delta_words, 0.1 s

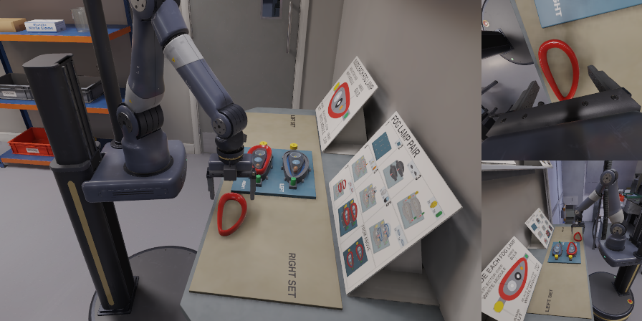R -27 553 725, 1 100 1, 100 -1 -4, 100. Base. Camera 625, 0 52 85, 100 1 0

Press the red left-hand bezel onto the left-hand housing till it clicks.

R left 2 down 14 near 7 tipnear 1 B500500500
